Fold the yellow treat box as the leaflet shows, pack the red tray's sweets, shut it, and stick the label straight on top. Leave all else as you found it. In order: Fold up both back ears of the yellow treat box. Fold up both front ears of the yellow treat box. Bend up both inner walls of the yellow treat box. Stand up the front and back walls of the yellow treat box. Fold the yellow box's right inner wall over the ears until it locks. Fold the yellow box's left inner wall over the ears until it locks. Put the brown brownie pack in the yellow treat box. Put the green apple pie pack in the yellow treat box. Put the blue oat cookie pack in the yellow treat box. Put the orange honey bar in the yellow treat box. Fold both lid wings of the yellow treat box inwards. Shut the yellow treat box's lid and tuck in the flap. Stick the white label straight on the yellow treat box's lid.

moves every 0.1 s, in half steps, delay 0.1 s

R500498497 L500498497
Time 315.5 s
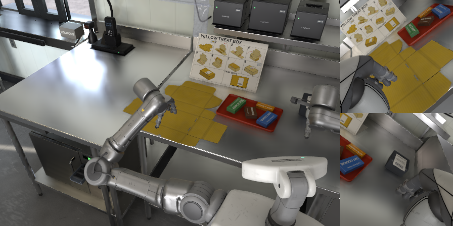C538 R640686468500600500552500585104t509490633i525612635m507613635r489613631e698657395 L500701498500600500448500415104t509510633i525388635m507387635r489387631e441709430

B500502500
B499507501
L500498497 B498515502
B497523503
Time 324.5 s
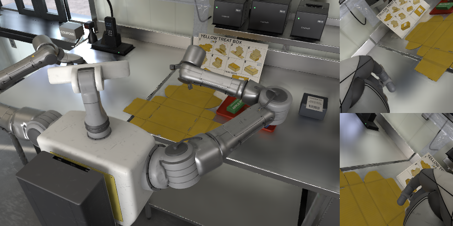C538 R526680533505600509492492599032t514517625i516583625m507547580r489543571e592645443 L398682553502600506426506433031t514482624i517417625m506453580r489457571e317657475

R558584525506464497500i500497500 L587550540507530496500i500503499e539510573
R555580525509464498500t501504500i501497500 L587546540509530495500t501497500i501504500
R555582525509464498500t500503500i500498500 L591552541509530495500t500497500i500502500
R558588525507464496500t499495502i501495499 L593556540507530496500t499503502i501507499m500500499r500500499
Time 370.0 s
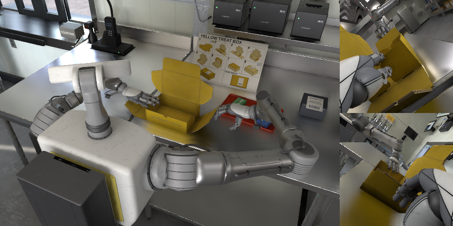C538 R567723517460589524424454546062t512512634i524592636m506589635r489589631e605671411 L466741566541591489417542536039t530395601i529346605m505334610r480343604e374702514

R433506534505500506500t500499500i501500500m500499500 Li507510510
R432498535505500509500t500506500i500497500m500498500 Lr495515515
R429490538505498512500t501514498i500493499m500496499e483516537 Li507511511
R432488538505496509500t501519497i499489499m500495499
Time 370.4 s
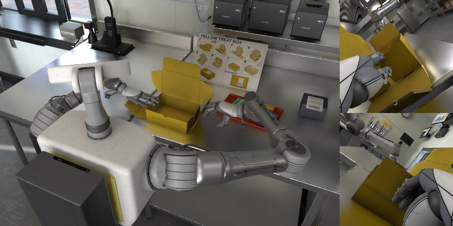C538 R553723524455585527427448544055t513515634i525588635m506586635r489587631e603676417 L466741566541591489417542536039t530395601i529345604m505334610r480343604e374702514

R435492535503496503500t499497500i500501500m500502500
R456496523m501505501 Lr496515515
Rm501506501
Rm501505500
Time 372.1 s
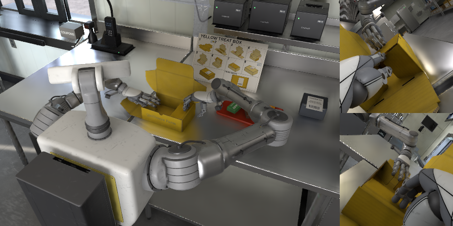C538 R531722536476596512414473543058t513515634i525590636m506589635r489587631e593662442 L466742566540591489416541536039t530395601i533346605m505334610r476346607e374702515

R491530505485498468500i500496499m501499501e467458547 Li501510510r501513512
R499524501489498473500m501499501 Li500510510
R501516499492500483500i500497500m501498501 Li499510511r502512512
Ri499498500m500498499 Li499510511r502512512
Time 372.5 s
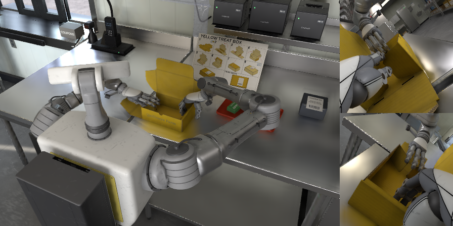C538 R529728537497600501410496543057t513515634i525588635m507589636r489587631e586654451 L465742566540591489417541536039t530395601i532346605m505334610r478346607e374702515

R503504500500500497500 Li499510510r502511512
R503502500i499498500m499499499 Lr502510511
Rm500498499 Lr503510511
Rm500498499 Lr503512512
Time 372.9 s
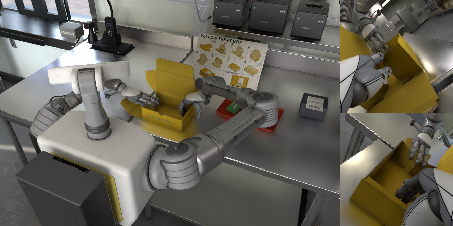C538 R529728537500600500410500543056t513515634i525587635m507588636r489587631e585653452 L465742566541591489417542536039t530395601i530346605m505334610r479344605e374702515

Li500509509
R503502500501500499500t500501500i500499500m500499500r500498500
R506502500507500493500t501505500i500500501m500500501r500495500 Li499509509
R507502502516500488500 Lr502510510
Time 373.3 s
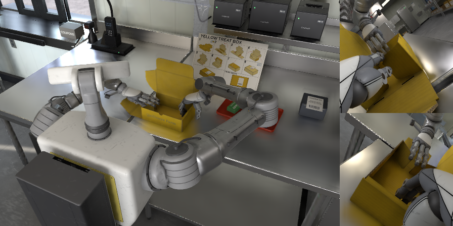C538 R529729537500600501409500543056t513515634i525587635m507587635r489587631e586653452 L465742566541591489417542536039t530395601i530346605m505334610r481344606e374702515

R508506500522500485500t501504500r500495500
R510508499523502484500t501504500i500500499m500499499r500501500 Li500508509
R511510501523502484500i500501499r500501500
R510510502522500485500t501503500
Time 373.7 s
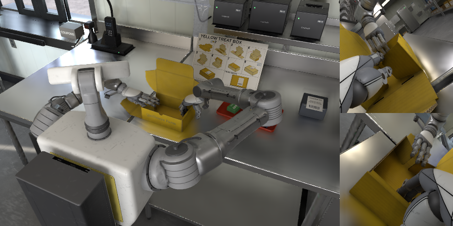C538 R530729538509599513410503543052t514520634i525589636m507588636r489584631e588650450 L465742566540591489417541536039t530395601i529345605m505334610r481344606e374702515

R510510499522500485500t500503500m499500500 Li500509510
R510510499521500484500t500503500 Li500509509r501510510
R509508498522500483500 Li500510510
R510508499523500484500t500503500
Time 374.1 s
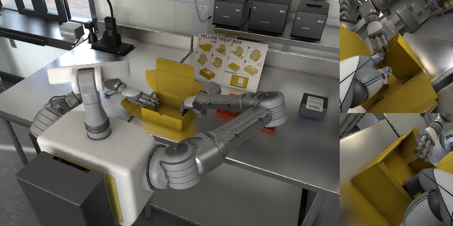C538 R532731539520594528410506543049t514524634i525591635m506589635r489585631e590649447 L465742566540591489416541536040t530395601i529344604m505334610r481344605e374702515

R510508499523500484500
R511508501522500485500t500502500
R510506502522500485500t500502500r499500500
R510504502523498484500t500502500
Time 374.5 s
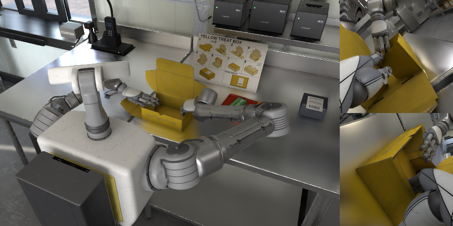C538 R534731539529586542411509544047t515527634i525591635m506589635r489586631e593658443 L465742566540591489416541536039t530395601i529345604m505334610r481344605e374702515

R510504502523498484500t500502500
R511504501523498484500t500502500m501500500
R510504502523500484500t500502500
R508502503521500484500r500499500
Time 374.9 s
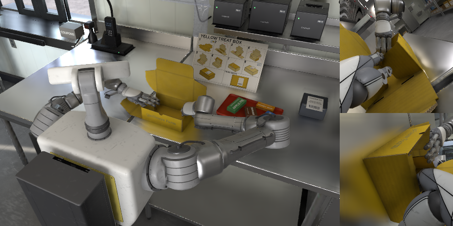C538 R535732540537575555411512544045t515529634i525591635m506589635r488587631e595668438 L465742566540591489416541536039t530395601i529345604m505334610r481344605e374702515

R507504502515500489500t500502500i500499500m499500500r501500500
Lr502510510
hold
Rt500502500
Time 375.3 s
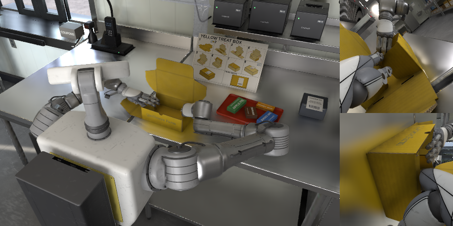C538 R536731541541567561412513545044t515531634i525592635m506590635r489588632e595673437 L465742566540591489416541536039t530395601i529345604m505334610r481344605e374702515

Lr501509509
hold
Li501509510
Rt500501500 Lr501509510
hold
Li501510511
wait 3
Li500511512
Lr501511511
